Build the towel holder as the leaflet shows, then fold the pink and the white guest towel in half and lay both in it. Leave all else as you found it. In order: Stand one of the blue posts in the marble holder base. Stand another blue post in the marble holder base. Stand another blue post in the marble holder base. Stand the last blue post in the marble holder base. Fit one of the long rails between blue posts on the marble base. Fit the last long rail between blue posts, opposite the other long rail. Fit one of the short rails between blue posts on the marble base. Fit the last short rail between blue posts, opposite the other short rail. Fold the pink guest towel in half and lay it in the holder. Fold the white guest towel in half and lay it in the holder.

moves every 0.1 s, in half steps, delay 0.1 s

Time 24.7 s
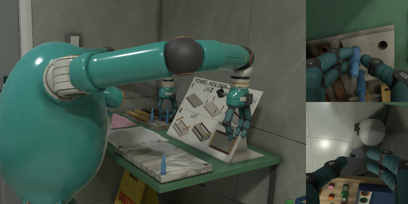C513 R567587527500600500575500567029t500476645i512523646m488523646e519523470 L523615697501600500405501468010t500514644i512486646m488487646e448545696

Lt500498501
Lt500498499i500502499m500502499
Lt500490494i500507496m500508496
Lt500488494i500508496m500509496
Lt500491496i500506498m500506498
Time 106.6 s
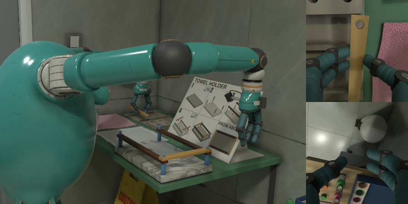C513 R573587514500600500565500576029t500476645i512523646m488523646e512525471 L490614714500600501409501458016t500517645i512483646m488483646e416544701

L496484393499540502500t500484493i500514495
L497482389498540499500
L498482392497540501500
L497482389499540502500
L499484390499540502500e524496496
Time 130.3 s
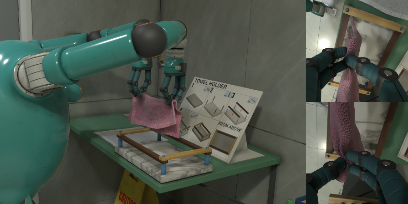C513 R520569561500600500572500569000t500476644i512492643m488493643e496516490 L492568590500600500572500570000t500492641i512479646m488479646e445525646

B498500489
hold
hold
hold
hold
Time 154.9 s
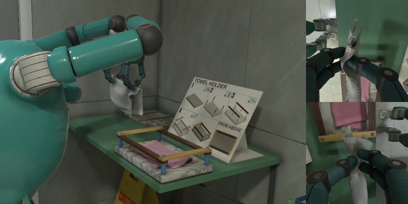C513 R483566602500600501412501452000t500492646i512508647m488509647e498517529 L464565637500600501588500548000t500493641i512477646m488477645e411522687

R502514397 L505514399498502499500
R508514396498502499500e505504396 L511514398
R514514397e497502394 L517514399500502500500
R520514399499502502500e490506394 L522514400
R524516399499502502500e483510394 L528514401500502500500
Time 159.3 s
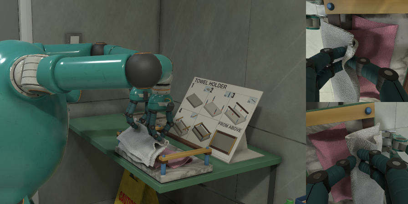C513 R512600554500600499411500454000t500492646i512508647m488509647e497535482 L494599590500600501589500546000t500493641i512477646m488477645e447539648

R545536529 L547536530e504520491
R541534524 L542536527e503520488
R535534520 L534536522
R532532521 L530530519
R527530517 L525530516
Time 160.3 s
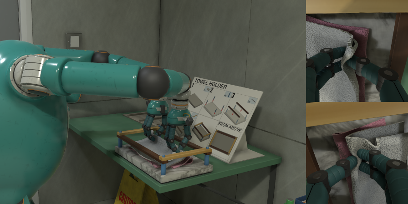C513 R526613563500600500411500454000t500492646i512508647m488509647e501543493 L508612598500600501589500546000t500493641i512477646m488477645e448546643

Rt500524487
Rt500516491i500488494m500488494 Lt500497497i500512497m500511498
Rt500501497i500500498m500499498 Lt500514503i500508500m500508500
Rt500490499i500509499m500508499 Lt500520503i500505501m500505501
Rt500488500i500510500m500509500 Lt500523504
Rt500489500i500511500m500509501 Lt500519503i500501501
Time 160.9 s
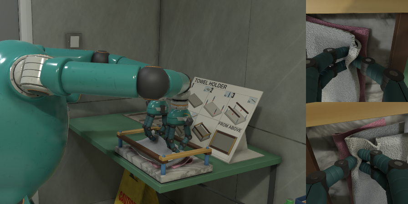C513 R526613563500600500411500454008t500487645i512512646m488513646e501543493 L508612598500600501589500546008t500507644i512482646m488482646e448546643

Rt500495500i500505500m500504500 Lt500509501
Rt500499500i500501500m500501500
Rt500501500 Lt500499500
Lt500499500
R500498500 L501498498
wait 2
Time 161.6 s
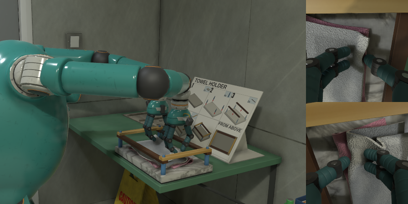C513 R526613563501600500411500454020t500480645i512518646m488518646e501543493 L508611598500600501589500546020t500519646i512482647m488482646e448545643

hold
R499496497t500495500i500505500m500505500 L499496502t500504500i500496500m500496500
R497480486t500490500i500510500m500510500 L487480506t500510500i500490500m500490500
R493460474 L474460512
R490438460 L463440517498500499500
R487426454e481454452 L455428519
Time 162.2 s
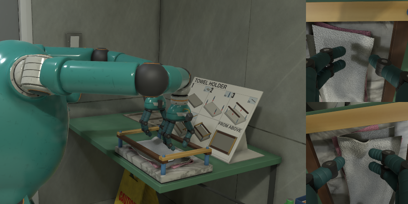C513 R525604558501600500411501454039t500471645i512527646m488527646e499539487 L503604600501600500589499546038t500528646i512473647m488473646e446541650

R486420448e476450452 L451422521499500502500e476452549
R486420448501500503500 L451422521e475450543
R486420451 L455424519
R487428454 L458430518
R490440463 L464440515
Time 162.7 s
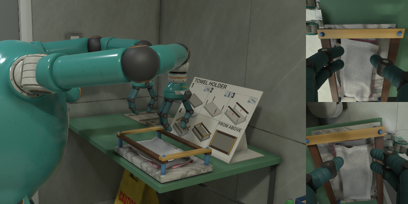C513 R521583544500600500411500454040t500471645i512528646m488528646e492527475 L490583606501600500589499546039t500529646i512472647m488472646e439529661

R493456474 L475456510
R497476486 L487478506
hold
hold
hold
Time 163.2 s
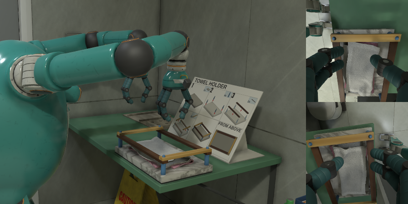C513 R520577541500600500411500454040t500471645i512528646m488528646e490525472 L487577607500600500589500546039t500529646i512472647m488472646e437526664

R500500500
hold
hold
hold
hold
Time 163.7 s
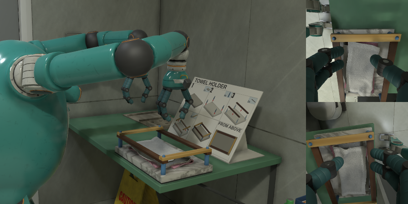C513 R520577541500600500411500454040t500471645i512528646m488528646e490525472 L487577607500600500589500546039t500529646i512472647m488472646e437526664

hold
hold
hold
hold
hold
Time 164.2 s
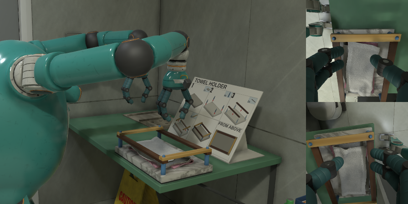C513 R520577541500600500411500454040t500471645i512528646m488528646e490525472 L487577607500600500589500546039t500529646i512472647m488472646e437526664

done
